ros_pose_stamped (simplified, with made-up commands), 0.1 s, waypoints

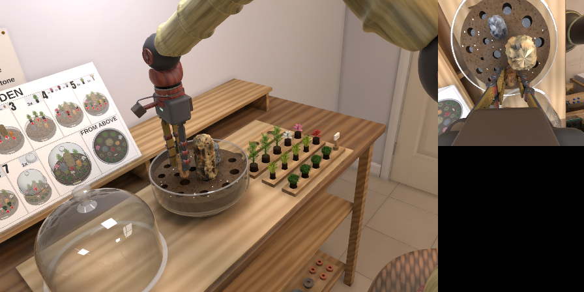R 649 -227 161, -1 0 -100, -84 55 1, 27. Camera 223 422 644, 38 -77 -51, -92 -39 -9
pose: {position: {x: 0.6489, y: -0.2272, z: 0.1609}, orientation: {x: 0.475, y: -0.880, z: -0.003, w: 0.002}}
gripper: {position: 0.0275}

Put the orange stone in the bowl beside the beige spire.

pose: {position: {x: 0.6495, y: -0.2251, z: 0.1425}, orientation: {x: 0.475, y: -0.880, z: -0.003, w: 0.002}}
gripper: {position: 0.0209}
